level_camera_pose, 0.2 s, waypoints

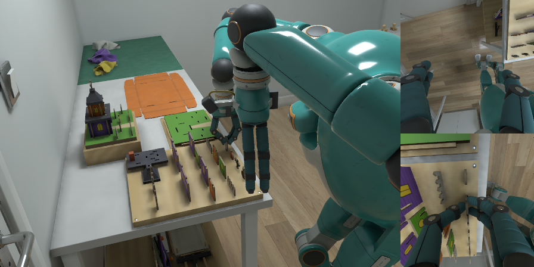R 42 588 1029, 0 100 -1, 97 0 25, 0, tips 0 -10 145, 12 7 146, -12 8 146. L 68 359 548, 0 100 0, 1 0 100, 126, tips 0 75 145, 12 -74 147, -12 -74 147. Base. Camera 631, -4 48 88, 100 7 0
R511647507500600499597500525000t500500500i500500500m500500500 L517590387500600500501500600126t500500500i500500500m500500500 B500500500

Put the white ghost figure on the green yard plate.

R510642508t500507497i500495498m500495498
